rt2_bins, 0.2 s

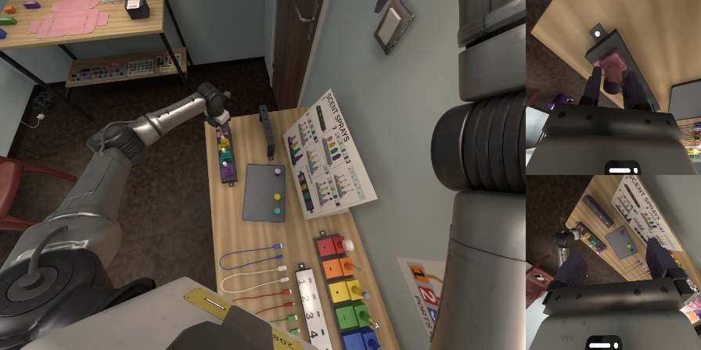R 640 44 591, 22 10 -97, 0 -99 -10, 94. L 586 393 89, 1 0 -100, -19 -98 0, 36. Base. Head 24 69. Camera 211 23 750, 33 15 -93, 40 -91 0

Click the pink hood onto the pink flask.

0 128 128 128 128 128 128 0 128 128 128 128 128 128 158 128 128 128 128 128
